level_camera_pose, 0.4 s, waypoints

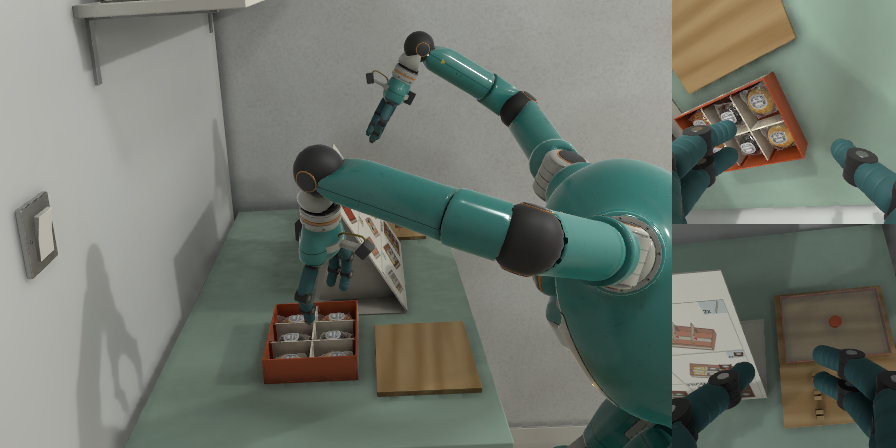R 69 398 1984, -49 87 3, 7 1 100, 45, tips 0 -31 146, 12 30 147, -12 31 147. L -50 492 1191, -4 95 32, -49 26 -83, 72, tips 0 45 145, 12 -44 147, -12 -44 147. Base. Camera 671, -2 30 95, 100 6 0
R517600746451587503507501600045t500500500i500500500m500500500 L488623548496595532451526417072t500500500i500500500m500500500 B500500500

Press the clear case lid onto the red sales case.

R506614763458591501505501600045 L493616529498591541441532426073
